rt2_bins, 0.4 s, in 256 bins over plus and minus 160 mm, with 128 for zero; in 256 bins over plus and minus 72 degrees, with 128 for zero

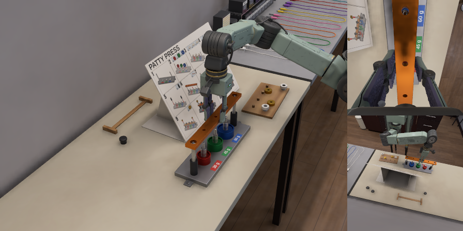R 580 360 1007, 0 0 -100, -100 1 0, 34. Base. Camera 112 1349 1756, 44 -70 -56, -86 -51 -4

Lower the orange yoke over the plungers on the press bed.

0 128 128 99 128 128 128 255 128 128 128
